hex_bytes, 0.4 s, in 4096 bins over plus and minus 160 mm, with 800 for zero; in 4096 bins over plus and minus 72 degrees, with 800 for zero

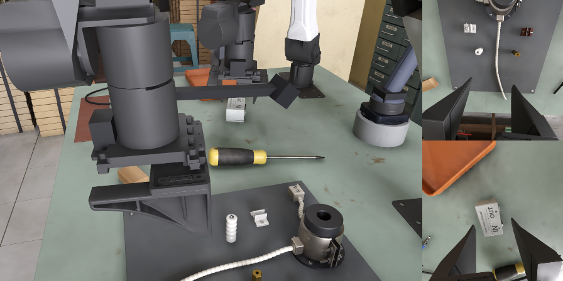R 60 312 720, 1 100 0, 99 -1 -11, 68. L -10 246 288, 4 100 1, 10 1 -99, 75. Camera 1157, 0 51 86, 100 0 0

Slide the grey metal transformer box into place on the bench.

8357EA91C7EA81A7F217E800800800800800800000
